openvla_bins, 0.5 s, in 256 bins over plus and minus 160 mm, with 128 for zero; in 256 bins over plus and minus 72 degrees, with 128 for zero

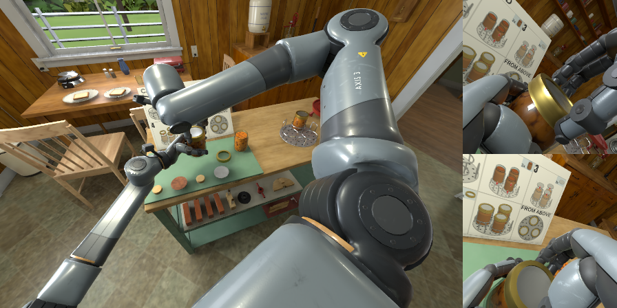R -123 -76 531, -1 70 72, 30 -68 67, 63, tips 17 6 124, 27 87 125, 6 85 124, -14 43 56. L -104 -40 572, 98 -4 20, 17 67 -72, 81, tips 17 2 124, 28 -98 124, 6 -94 125, -17 -96 121. Base. Head -37 46. Camera 564, 0 -69 -72

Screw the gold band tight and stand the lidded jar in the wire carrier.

128 127 128 128 127 127 127 128 128 128 128 128 128 128 128 128 128 128 128 114 129 124 124 127 128 234 128 131 128 128 131 129 128 125 128 128 125 128 128 128 128 128 128
